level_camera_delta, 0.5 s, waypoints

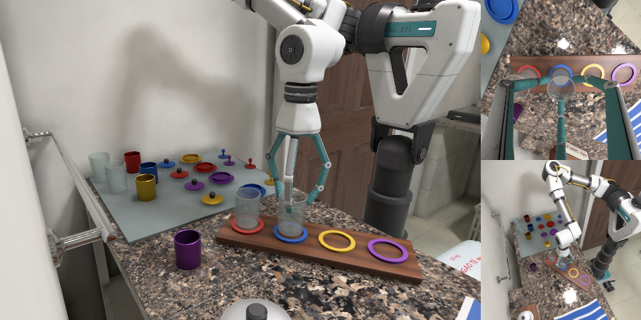R 109 302 568, 0 100 -1, 65 -1 -76, 51, tips 0 -31 199, 27 16 199, -27 17 199. Base. Camera 1310, 0 35 94, 100 -1 0

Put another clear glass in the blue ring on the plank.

R500512501500500500485t500516496i478486493m521487493 B500500500
